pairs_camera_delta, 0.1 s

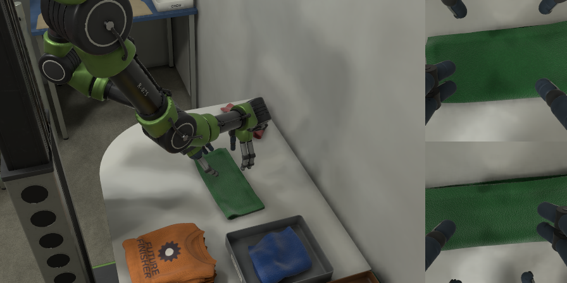R 90 49 1545, -4 78 62, 39 59 -71, 85, tips 0 -52 146, 12 50 147, -12 50 147. L -5 64 1524, 52 45 72, 24 74 -63, 82, tips 0 50 146, 12 -49 147, -12 -49 147. Base. Camera 1152, 0 -76 -65

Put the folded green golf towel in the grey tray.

R: position x=+0 y=+0 z=+0 rotation rx=+0.0 ry=+0.1 rz=+0.1 grip=+1 thumb thumb_x=+0 thumb_y=+0 thumb_z=+0 index index_x=+0 index_y=+0 index_z=+0 middle middle_x=+0 middle_y=+0 middle_z=+0 | L: position x=+3 y=+5 z=-6 rotation rx=-1.9 ry=-4.2 rz=-4.7 grip=+2 thumb thumb_x=+0 thumb_y=+0 thumb_z=+0 index index_x=+0 index_y=-1 index_z=+0 middle middle_x=+0 middle_y=+0 middle_z=+0 | base forward=+0 left=+0 turn_left=+0.0
